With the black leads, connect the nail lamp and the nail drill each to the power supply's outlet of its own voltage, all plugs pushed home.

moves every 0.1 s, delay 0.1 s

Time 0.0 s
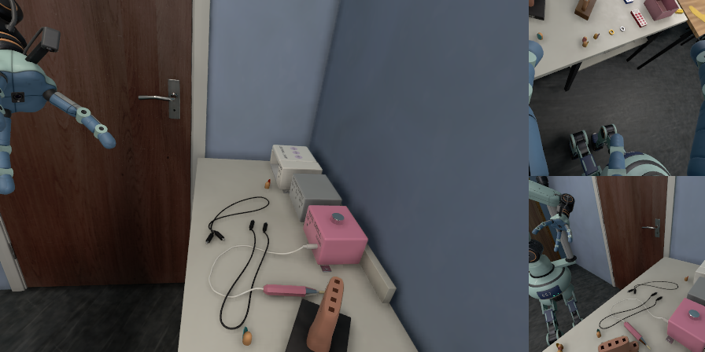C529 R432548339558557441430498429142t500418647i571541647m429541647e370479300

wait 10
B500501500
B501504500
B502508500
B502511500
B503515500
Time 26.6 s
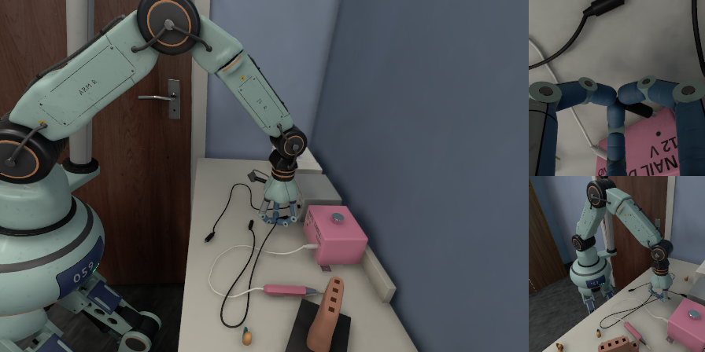C529 R523627419503600501590497544005t500491632i510504632m490505632e459509398

R505501500500517500500
R507502501500517499500
R509503502500515499500
R513506502500510500500
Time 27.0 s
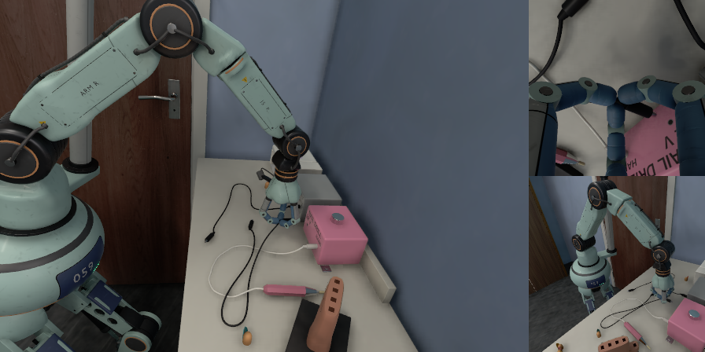C529 R526628419504600501598496520005t500491632i510504632m490505632e460511399

R516508503500504500500
R511506502
hold
R500500500
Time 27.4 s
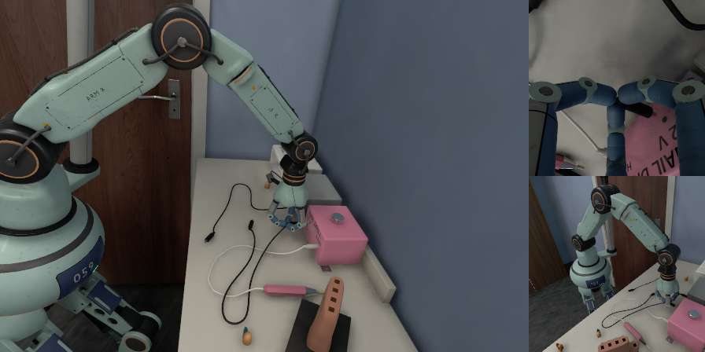C529 R531630420504600500599496516005t500491632i510504632m490505632e463514399

hold
hold
R504500501500502499500
R508500502500503499500
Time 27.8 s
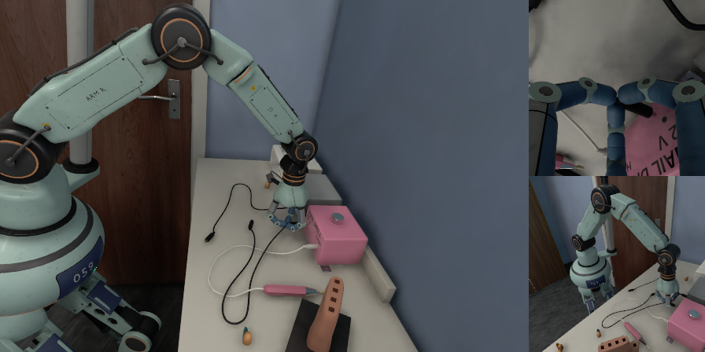C529 R532630420505600500599495515005t500491632i510504632m490505632e464515400

R509501502
R508500502
R508500501
R507500501
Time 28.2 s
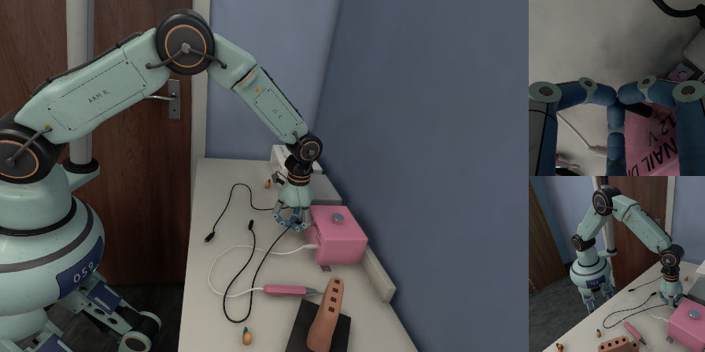C529 R535630420505600500599495513004t500491632i510504632m490504632e465517400

R508500501
R509499502t500502499m505500498
R510499502501500499500t500503498i495500497m505500497
R510499502t500504498i494500497m506500497
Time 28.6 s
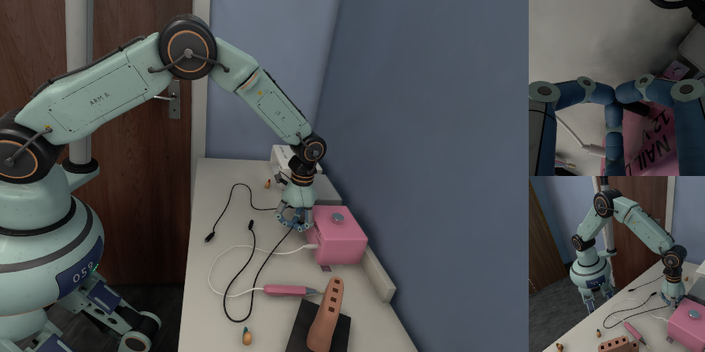C529 R538630421505600501599495513004t500489632i510502631m490502632e466519400

hold
R506499501t500506497i493501497m507500496
Rt500506497i493501497
hold
hold
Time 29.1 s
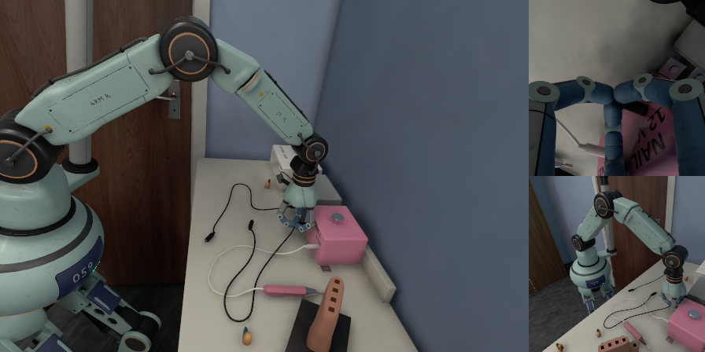C529 R538631421505600501599495513004t500488633i509500631m491501632e467519400

R506499502i494502498m506501497
R507499502t500505498
hold
Rm505502497
Ri495503498m505502498
Rm504503498
Rt500505497i497501498m503501498
R503499501t500502498i499503499m501503499
R499500500t500498499i504505501m496505500
R498500500500500499500t500495500i505509502m494507501
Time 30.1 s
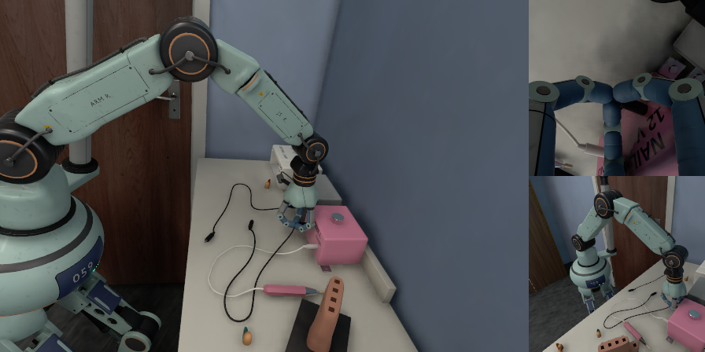C529 R538630421505600501599495513006t500488633i510500631m490501632e466519400

R498498500500500498500t500494500i506507501m494507501
R493492499500500498500i505507501m495507501
R488486498500499498500i502503500m499503500
R484485499500493498500i500501500
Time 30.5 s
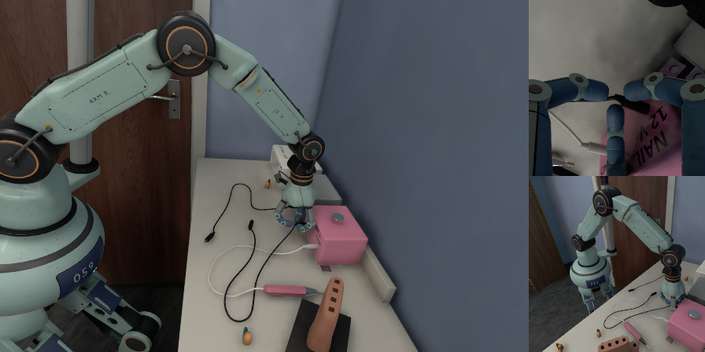C529 R536628421508600501599492513021t500482633i516509633m484509633e463514399

R481489500500488499500
R483495501500484500500
R486499502500482501500
R488502502499481502500
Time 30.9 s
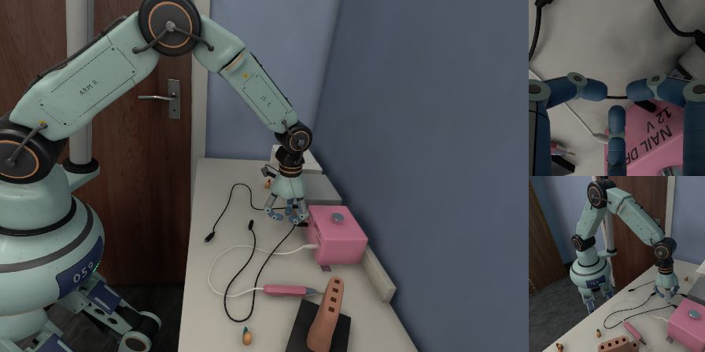C529 R529624421509600503594490533021t500481632i516509633m484509632e458508398

R488502502499481502500
R487503503499481501500
R487503503499482501500
R486503503499482501500
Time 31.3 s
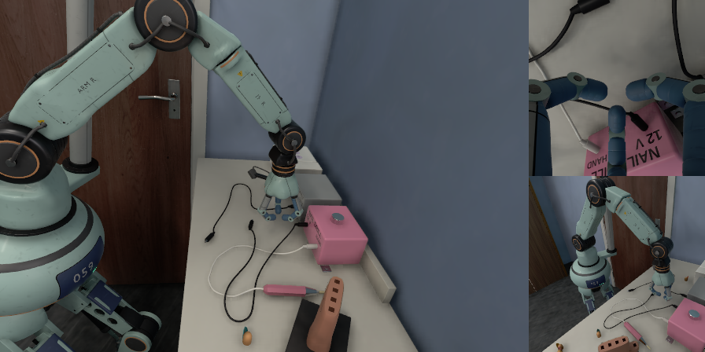C529 R523626422506600504581493558021t500481632i516509633m484509632e457507399

R486502503499481501500
R486502503499481501500
R487503503499481501500
R487503503498481501500
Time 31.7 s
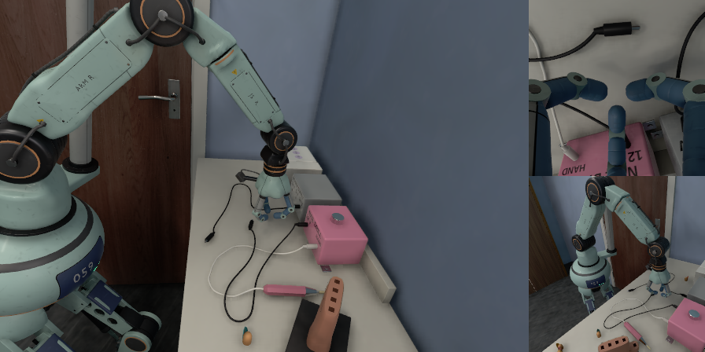C529 R517627424504600504561495579021t500481632i516509633m484509632e455505399

R487503503498481501500
R487503503499482501500
R487503503499482501500
R488502503498482501500
